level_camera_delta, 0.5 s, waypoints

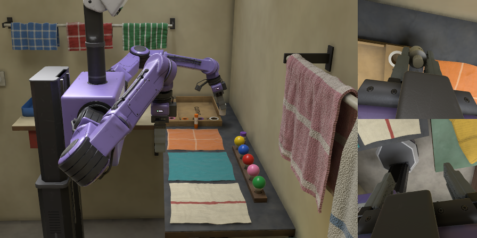R -49 464 1088, 0 100 0, 3 0 -100, 94. L 221 623 1907, 34 94 1, 3 0 -100, 31. Base. Camera 735, 0 34 94, 100 -1 0

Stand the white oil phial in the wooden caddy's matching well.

R500500500 L464519543500500499496 B500500500
